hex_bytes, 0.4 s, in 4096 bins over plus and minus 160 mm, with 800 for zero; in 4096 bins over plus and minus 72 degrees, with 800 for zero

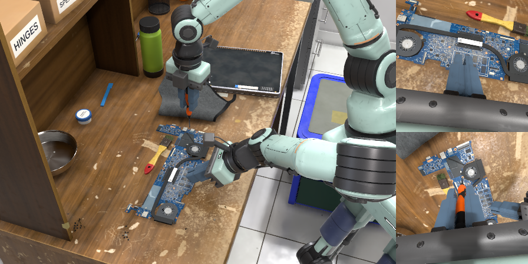R -28 776 896, 0 100 0, 87 0 -49, 15. L -16 887 755, -71 67 21, 29 0 96, 3. Camera 925, 0 70 71, 100 1 0

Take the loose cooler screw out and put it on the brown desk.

800800800800800800FF06E482C7DB800800800FFC
